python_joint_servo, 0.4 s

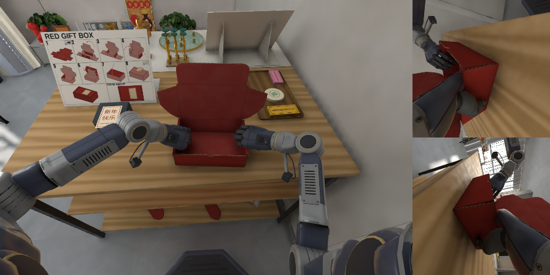R joints 38 14 -25 93 64 -77 -108, 521 -162 30, 64 18 -75, 3 96 26, 5, tips 15 37 123, 21 56 123, 4 58 124, -12 61 122, -26 64 110. L joints 44 62 -93 92 68 -48 -78, 541 80 27, 67 3 -74, 26 93 27, 4, tips 13 -39 123, 16 -59 124, 4 -57 124, -13 -55 120, -28 -57 108. Torso joints 539. Base. Head -3 52. Camera 106 -5 594, 61 -3 -79, -5 -100 0
right.servo_j([0.671, 0.247, -0.436, 1.621, 1.112, -1.336, -1.882])
right.gripper.move(0.005)
right.move_thumb(0.015, 0.037, 0.123)
right.move_index(0.021, 0.056, 0.123)
right.move_middle(0.004, 0.058, 0.124)
right.move_ring(-0.012, 0.061, 0.122)
right.move_little(-0.026, 0.064, 0.110)
left.servo_j([0.776, 1.083, -1.618, 1.601, 1.179, -0.836, -1.361])
left.gripper.move(0.004)
left.move_thumb(0.013, -0.039, 0.123)
left.move_index(0.016, -0.059, 0.124)
left.move_middle(0.004, -0.057, 0.124)
left.move_ring(-0.013, -0.055, 0.120)
left.move_little(-0.028, -0.057, 0.108)
torso.move(0.539)
base.move(0.000, 0.000, 0.000)
head.move(-0.048, 0.907)

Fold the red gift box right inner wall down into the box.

right.servo_j([0.565, 0.381, -0.474, 1.467, 1.204, -1.302, -1.939])
right.gripper.move(0.000)
right.move_thumb(0.019, 0.070, 0.106)
right.move_index(0.020, 0.044, 0.118)
right.move_middle(0.004, 0.051, 0.120)
right.move_ring(-0.012, 0.055, 0.120)
right.move_little(-0.028, 0.059, 0.109)
left.servo_j([0.913, 1.048, -1.650, 1.697, 1.049, -0.841, -1.244])
left.gripper.move(0.000)
left.move_thumb(0.010, -0.070, 0.105)
left.move_index(0.020, -0.037, 0.114)
left.move_middle(0.005, -0.054, 0.123)
